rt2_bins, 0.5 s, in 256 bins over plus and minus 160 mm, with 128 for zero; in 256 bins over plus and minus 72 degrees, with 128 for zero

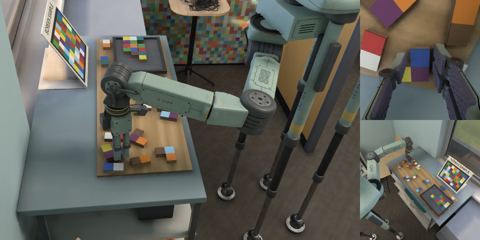R 757 147 39, 0 0 -100, -9 100 0, 38. Base. Camera 943 936 879, -32 -68 -66, -93 35 9

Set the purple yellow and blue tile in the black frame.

0 128 128 127 128 128 129 213 128 128 128
